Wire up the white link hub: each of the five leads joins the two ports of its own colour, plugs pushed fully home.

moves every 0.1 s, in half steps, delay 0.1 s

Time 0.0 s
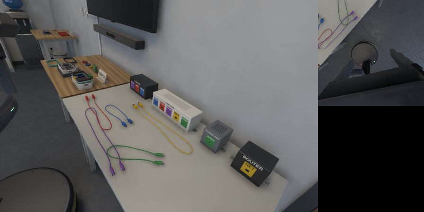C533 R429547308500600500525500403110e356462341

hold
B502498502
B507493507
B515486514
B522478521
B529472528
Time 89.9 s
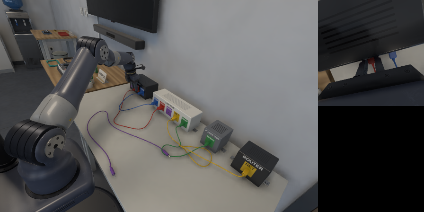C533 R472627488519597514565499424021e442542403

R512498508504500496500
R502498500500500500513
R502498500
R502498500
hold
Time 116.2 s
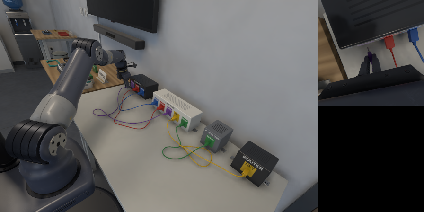C533 R458627495519597516564500423010e435545406

R508498504
R508498504
R510498506
R514498508502500498500
R516496508502500496500
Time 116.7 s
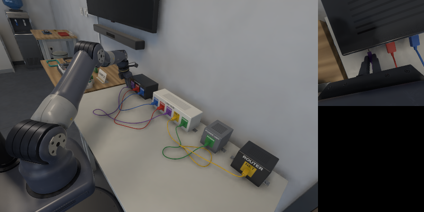C533 R460627497518597515564500424010e436548407

R516496510504500496500
R518496512
R522496514504500496500
R526496519506500494500
R526496517
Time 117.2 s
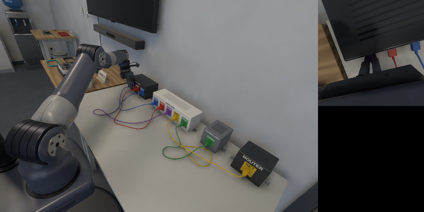C533 R462627499519597515565500424010e437551409

R526496519
hold
hold
hold
R510496506504500496500
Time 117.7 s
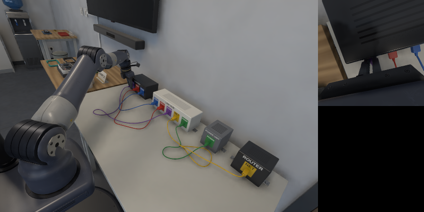C533 R463627499519597515565499424010e438553409

R502496500500500500514
R502496498
hold
R498498498
R496496498
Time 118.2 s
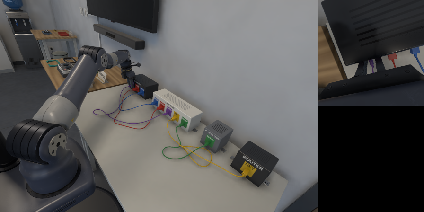C533 R463627500519597515564499424024e438552409

R492482494
R484466486
R469460471
R455456459500500500540
R443446451500500500540
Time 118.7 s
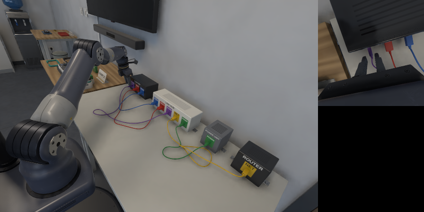C533 R458621495519597515565499424024e435546406

R439436447500500500540
R441426449500500500535
R445420453
R449422455
R451426457
